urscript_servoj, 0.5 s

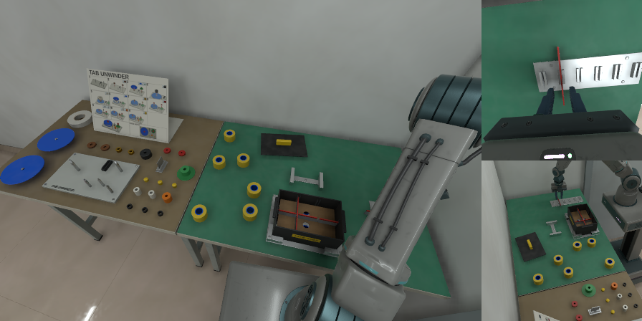R joints 21 43 -20 108 26 33 36, 454 -289 867, 0 0 -100, -100 7 0, 30. Torso joints 563. Base. Camera 0 163 1570, 64 11 -76, 17 -99 0
servoj([0.3665, 0.7542, -0.3465, 1.8920, 0.4534, 0.5703, 0.6286])
rq_move(186)
set_torso([0.563])
set_base([0.000, 0.000, 0.0000])

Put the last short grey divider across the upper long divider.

servoj([0.3967, 0.8102, -0.3074, 1.8902, 0.4791, 0.5094, 0.5953])
set_base([0.000, 0.000, -0.0004])
